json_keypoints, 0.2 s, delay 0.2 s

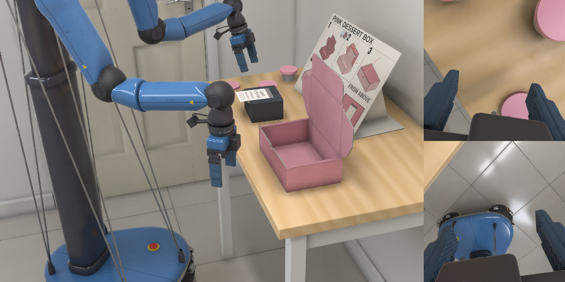R 557 -229 93, 0 0 -100, 0 -100 0, 94. L 380 507 78, 27 -2 -96, -9 -100 0, 82. Base. Camera 1066 -1465 966, -34 79 -50, 93 37 -6
{"right": {"points": [557.2, -229.0, 213.4, 557.1, -172.0, 93.4, 557.2, -286.0, 93.4]}, "left": {"points": [347.9, 510.1, 193.3, 375.4, 456.6, 77.7, 384.7, 557.9, 77.8]}, "base": [0.0, 0.0, 0.000]}

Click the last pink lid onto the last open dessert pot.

{"right": {"points": [557.2, -229.2, 213.3, 557.2, -172.2, 93.3, 557.2, -286.2, 93.3]}, "left": {"points": [276.1, 475.0, 186.9, 293.1, 417.3, 71.3, 320.4, 515.2, 71.1]}, "base": [0.0, -0.1, 0.000]}
